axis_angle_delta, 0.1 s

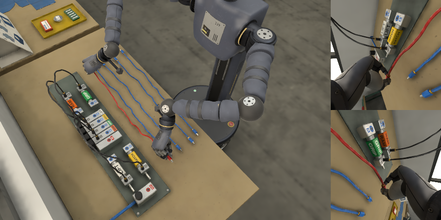R 613 -336 84, -10 -60 -80, 99 -2 -11, 1, tips 15 36 124, 16 58 125, 7 45 63, -10 42 56, -22 42 51. L 608 281 83, -9 60 -80, -99 1 12, 1, tips 14 -36 124, 16 -59 125, 7 -45 63, -10 -43 56, -22 -41 51. Base. Camera 906 605 1155, -35 -40 -85, -78 63 2

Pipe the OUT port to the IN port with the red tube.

right position: -1.3 2.3 2.0; rotation: 0.76 0.58 -0.29 10.2; gripper: 0.0; thumb: 0.2 1.4 -0.5; index: 0.3 -1.4 -0.5; middle: 0.0 0.0 0.0; ring: 0.0 0.0 0.0; little: 0.0 0.0 0.0
left position: -1.1 0.8 2.1; rotation: -0.75 0.59 0.32 9.7; gripper: 0.0; thumb: 0.1 -1.3 -0.4; index: 0.2 1.2 -0.5; middle: -0.1 0.0 0.0; ring: 0.0 0.0 0.0; little: 0.1 0.0 0.0
base: 0.0 0.0 0.0
